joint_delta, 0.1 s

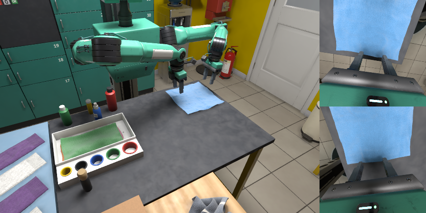R joints 110 -4 -101 108 -76 65 18, 357 170 85, -1 13 -99, 100 0 -1, 55. L joints 120 92 -113 137 -81 89 -44, 357 376 85, 1 -14 -99, -100 0 -1, 53. Torso joints 502. Base. Camera 1124 -344 667, -70 37 -61, 46 89 1

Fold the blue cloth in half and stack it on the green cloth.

R499501498502498498501500 L498501499501497498500500 B500500500
